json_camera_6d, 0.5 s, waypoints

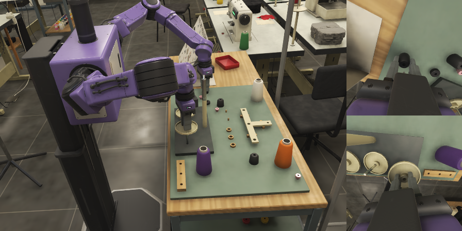R 50 35 1115, 7 82 56, 27 53 -81, 23. L 163 -144 1497, 8 82 57, 27 53 -80, 30. Base. Camera 1589, -8 -82 -57
{"right": {"position": [0.050, 0.035, 1.115], "rotation": [0.961, -0.206, 0.183, 0.267, 0.528, -0.806], "gripper": 0.023}, "left": {"position": [0.163, -0.144, 1.497], "rotation": [0.961, -0.215, 0.175, 0.266, 0.534, -0.803], "gripper": 0.030}, "base": [0.000, 0.000, 0.000]}

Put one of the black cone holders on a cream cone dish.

{"right": {"position": [0.054, 0.072, 1.142], "rotation": [0.961, -0.207, 0.184, 0.268, 0.528, -0.806], "gripper": 0.000}, "left": {"position": [0.147, -0.165, 1.450], "rotation": [0.985, -0.153, 0.079, 0.152, 0.554, -0.819], "gripper": 0.020}, "base": [0.000, 0.000, 0.000]}
